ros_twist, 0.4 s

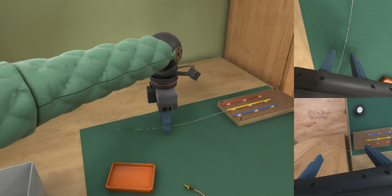R 752 -425 1017, 0 0 -100, 0 100 0, 110. L 858 36 801, 0 0 -100, -95 30 0, 39. Camera 381 264 1202, 80 -30 -52, -38 -92 -6

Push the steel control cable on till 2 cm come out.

right_twist: {linear: {x: -0.001, y: -0.001, z: 0.000}, angular: {x: 0.00, y: 0.00, z: 0.00}}
right_gripper: {position: 0.110}
left_twist: {linear: {x: -0.001, y: -0.001, z: -0.015}, angular: {x: 0.00, y: 0.00, z: 0.00}}
left_gripper: {position: 0.016}
